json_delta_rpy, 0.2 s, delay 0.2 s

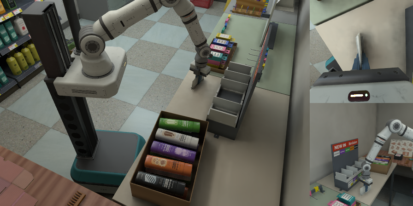R 591 186 22, 0 0 -100, 83 -55 0, 4. Base. Camera 456 -936 937, -8 70 -71, 99 11 -1

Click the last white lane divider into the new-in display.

{"arm": {"position": {"x": 1.5, "y": -0.9, "z": 7.9}, "rotation": {"roll": 0.0, "pitch": 0.0, "yaw": -0.5}, "grip": 0.00}}
